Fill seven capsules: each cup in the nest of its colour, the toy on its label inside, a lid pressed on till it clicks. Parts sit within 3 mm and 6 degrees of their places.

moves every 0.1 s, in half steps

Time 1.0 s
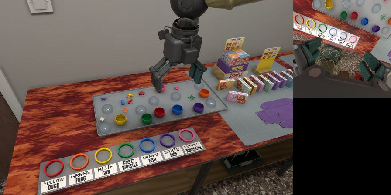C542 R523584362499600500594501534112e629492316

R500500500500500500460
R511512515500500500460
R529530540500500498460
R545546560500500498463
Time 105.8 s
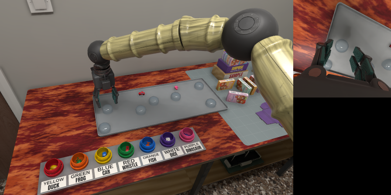C542 R460643408500600499593501538061e559544355

hold
hold
R500524500
R498546500
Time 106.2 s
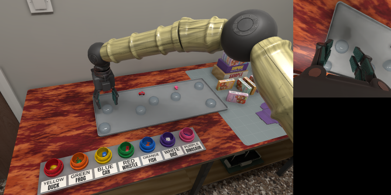C542 R459646408500600500593500538061e558545355

R498546500e494526509
R500530500e497516505
R502514499e500506502
Re500500500
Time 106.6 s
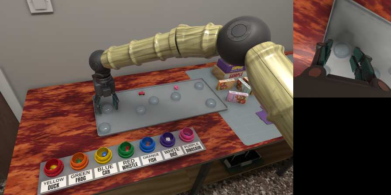C542 R459652408500600500593500537061e557549356

hold
R500498500502500500476
hold
hold
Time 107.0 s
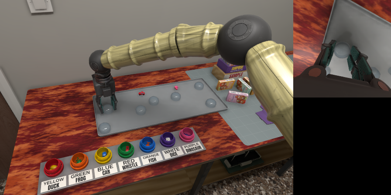C542 R459652408500600501593500537045e557548356

hold
hold
hold
hold
R499468498498500500494
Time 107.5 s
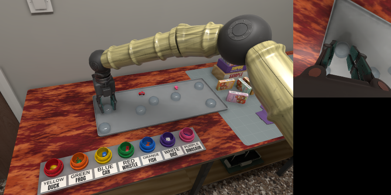C542 R459652408500600501593500537041e557548356

R496438491e511470490
R491434461e510456484
R487452427e505448479
R481474409e500450475
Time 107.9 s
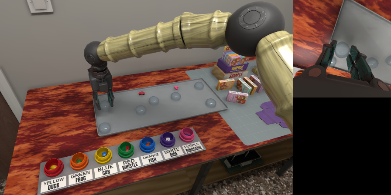C542 R458640400500600500593500537040e559539352

R479488400e493458476
R479498400e490464475
R479500400e486466474
R479500400e483470475
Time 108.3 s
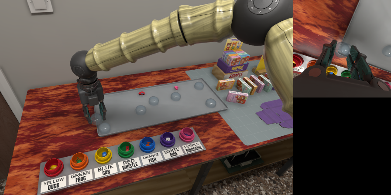C542 R452638378500600500593500537040e556530347

R479498400500500500500e480470473
R479498400e478470470
R479500400e474472469
R480502403e472476471
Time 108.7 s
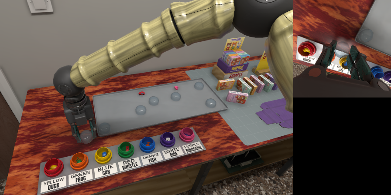C542 R447638356500600501593500537040e551523340

R482504411e474480471
R487508433
R491510459
R494506480
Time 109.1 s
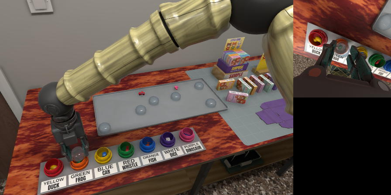C542 R444640341500600501593500537040e546519334

R499502494
hold
hold
hold
hold
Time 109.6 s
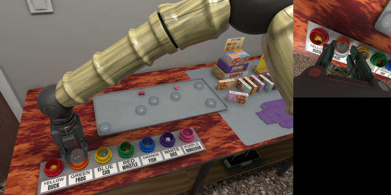C542 R444640340500600500593500537040e546519334

R500510500
R500522500
R498528500
R500530500
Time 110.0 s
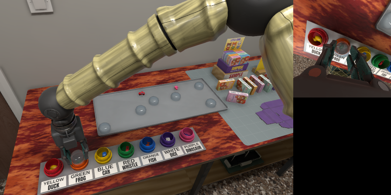C542 R444643340499600500593500537041e545520335

R500530500
hold
hold
R500518500500500498490
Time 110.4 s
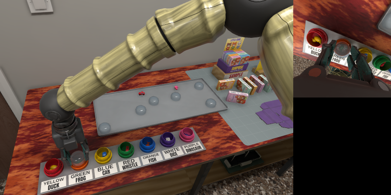C542 R444644340499600500593501537044e544521335

R502514500500500498490e497510505
R500498500500500498490
R500482500
R500480500500500500500
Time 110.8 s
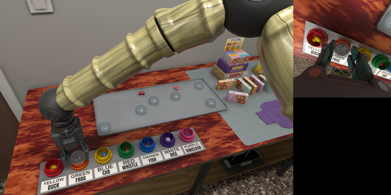C542 R444643340500600500593500537044e544521335

hold
R500498500
hold
hold
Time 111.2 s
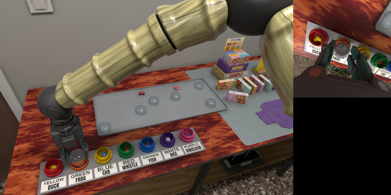C542 R444642340500600500593500537045e545520334

R500508500
R500518500
R498518500
R498510500500500500516
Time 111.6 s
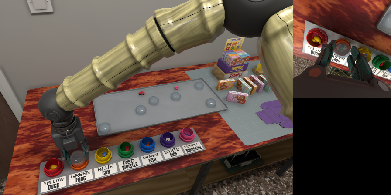C542 R444644340500600500593500537045e544521335

R500504500
hold
hold
hold
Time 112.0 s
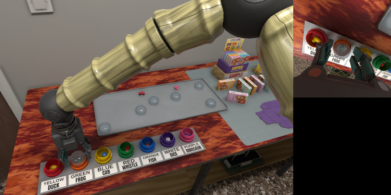C542 R444645340500600500593500537061e544521335

hold
hold
R508474510e521490505
R521450524e539480507
R540456549e555484517
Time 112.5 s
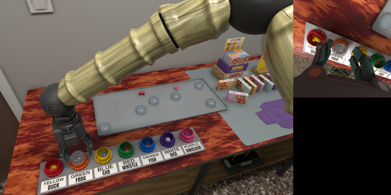C542 R446639343500600500593500537061e548519335

R555478569e561496527
R563494579e564502532
R567498582e564506532
R565500579e561508529
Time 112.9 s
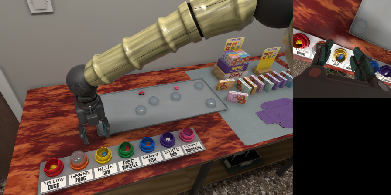C542 R459636359500600500593500537061e562519342

R563500579e559510527
R563500579e558512524
R565500579e556512522
R565500581e555514521
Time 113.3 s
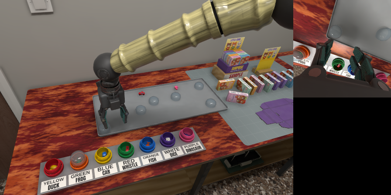C542 R474636376500600500593500537061e576522347

R563500579e553516521
R563500579e551516518
R563498579e550516516
R565500579e548518516
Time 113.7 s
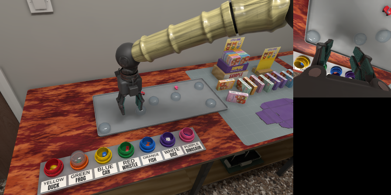C542 R489636394500600500593500537061e588526352

R563500579e546520515
R563500579e541522516
R565502579e539524516
R563508579e536526515
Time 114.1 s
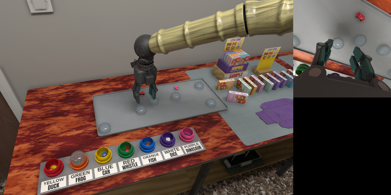C542 R503637411500600500593500537061e597531355

R558516574e527528515
R541526551e517528514
R523530526
R508520510
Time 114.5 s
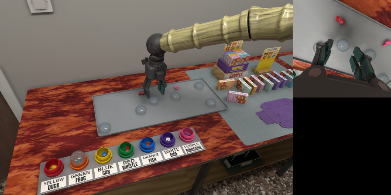C542 R513642423500600500593500537061e602537358

hold
hold
R500524498
R502548500
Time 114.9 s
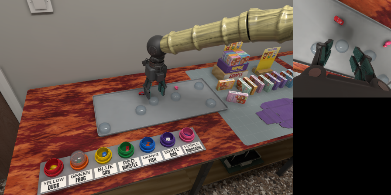C542 R513644423500600500593500537061e601538359

R500548500
R498528500
R499512498
hold
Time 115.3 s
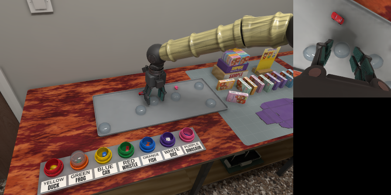C542 R514652424500600500593500537061e600541360

hold
R500498498500500500477
hold
hold
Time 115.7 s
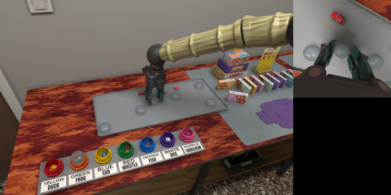C542 R514652423500600500593500537044e600541360

hold
R500502500500500500491
hold
hold
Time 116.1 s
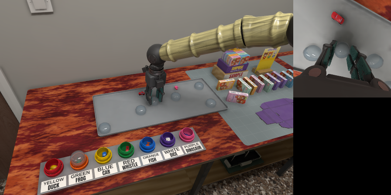C542 R514652423500600500593500537040e600541360

R500500500500500500505
hold
hold
hold
R498466500e507490496
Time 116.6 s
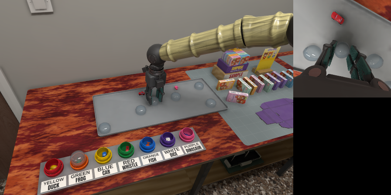C542 R514652423500600500593500537040e600541360

R497432495e513472487
R488418472e511456480
R480426446e506448475
R471452425e498452475
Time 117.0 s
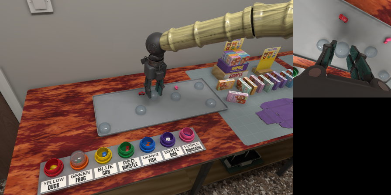C542 R511636418500600501593500537040e603532355

R464476409e491460477
R461492404498500500500e485464478
R460496402e480466479
R462500402e478470480
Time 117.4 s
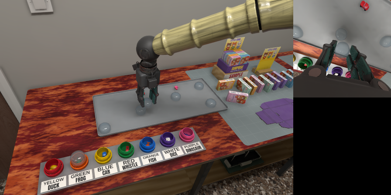C542 R503633397500600501593500537040e600523350

R462500402e476470480
R460500400e472472481
R461498404e470472478
R461500404e466474478
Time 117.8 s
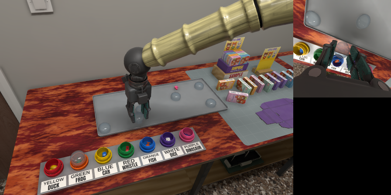C542 R494633376500600501593500537040e593516345

R461502404e462474479
R465512407e458478480
R468522418e457488483
R477530443e465498494
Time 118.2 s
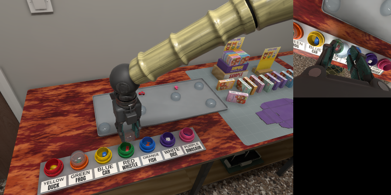C542 R486636356500600501593500537040e583511341

R489528471e477506501
R496520491
hold
hold
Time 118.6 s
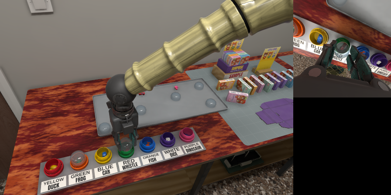C542 R484640352500600500593500537040e580512341

hold
R500512500
R498524500
R498528500
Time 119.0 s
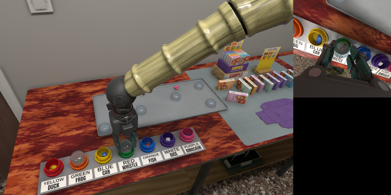C542 R484643352500600500593500537041e579513341

R500528500
R502528500
hold
R502526500
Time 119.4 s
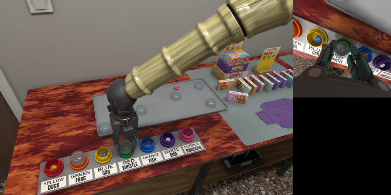C542 R484644352500600500593500537043e578514342

R500516500500500498490
R502514500500500500490
R500498500500500500490
R500482500e511494498
